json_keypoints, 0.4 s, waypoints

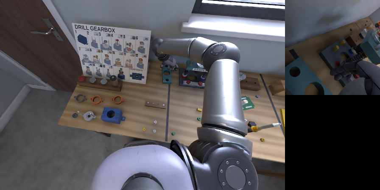R 564 -213 61, 4 6 -100, -16 -98 -7, 72, tips 12 -3 105, 20 81 105, 5 82 105, -8 34 56. Base. Head -6 63. Camera 114 -8 615, 45 -4 -89, -10 -99 0
{"arm": {"points": [559.4, -219.9, 180.9, 571.4, -167.4, 64.2, 556.5, -257.9, 58.1], "thumb": [12.5, -3.1, 104.6], "index": [19.5, 81.2, 105.2], "middle": [5.0, 81.7, 105.4], "ring": [-8.3, 33.9, 55.6]}, "base": [0.0, 0.0, 0.000], "head": [-0.100, 1.098]}

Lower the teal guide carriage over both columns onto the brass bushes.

{"arm": {"points": [560.9, -225.3, 139.9, 573.3, -171.0, 24.2, 559.1, -261.3, 16.6], "thumb": [12.4, -2.7, 104.1], "index": [19.6, 81.2, 105.1], "middle": [5.1, 81.3, 105.4], "ring": [-8.3, 33.9, 55.7]}, "base": [-0.1, 0.2, 0.000], "head": [-0.099, 1.096]}
